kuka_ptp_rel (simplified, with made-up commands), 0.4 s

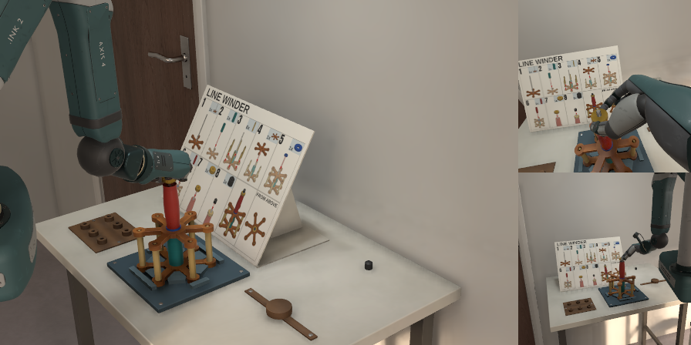R joints -37 35 144 -57 62, 409 312 974, 10 74 -66, 99 -13 0, 13, tips 15 27 125, 15 65 125, 7 44 63. Torso joints 716. Camera 184 -971 1538, 28 87 -40, 95 -31 -3

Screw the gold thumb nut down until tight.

PTP_REL {A1 -0.07, A2 0.65, A3 0.27, A4 -1.80, A5 1.12}
GRIP(0.0)
